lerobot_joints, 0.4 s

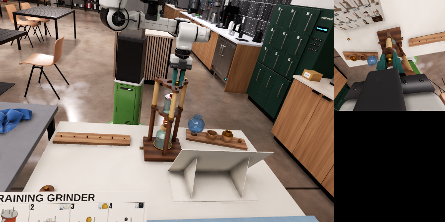R joints -127 87 87 117 -88 -94 -3, 464 349 459, 0 0 -100, 23 -97 0, 21. Torso joints 598. Base. Camera 1447 353 818, -88 -3 -47, -11 98 15
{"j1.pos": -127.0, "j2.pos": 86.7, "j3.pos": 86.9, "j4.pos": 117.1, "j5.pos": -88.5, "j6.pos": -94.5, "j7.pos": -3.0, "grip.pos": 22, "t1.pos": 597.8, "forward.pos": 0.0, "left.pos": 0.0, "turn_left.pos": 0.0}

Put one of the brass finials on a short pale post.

{"j1.pos": -127.6, "j2.pos": 85.2, "j3.pos": 89.5, "j4.pos": 117.0, "j5.pos": -86.0, "j6.pos": -92.5, "j7.pos": -2.4, "grip.pos": 0, "t1.pos": 600.4, "forward.pos": 0.2, "left.pos": 0.0, "turn_left.pos": 0.0}
